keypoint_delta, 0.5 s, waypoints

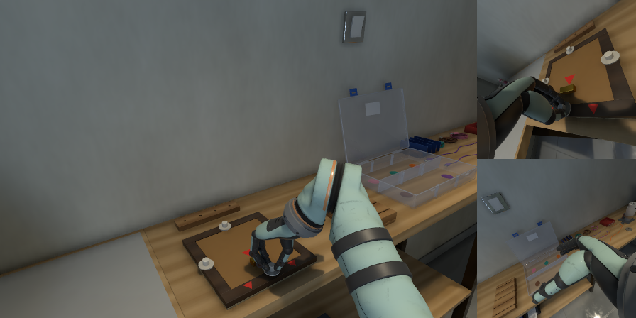R 656 31 618, -81 58 9, 26 22 94, 81, tips 13 -10 103, 18 89 104, 3 90 105. L 44 373 423, 0 100 0, 93 0 -38, 5, tips 12 -30 104, 19 -48 105, 6 -48 105. Base. Camera 413, -2 37 93, 100 5 0

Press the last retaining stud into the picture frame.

R500500500 L500508500495499502505499498t500491497i499505498m500505498 B500500500
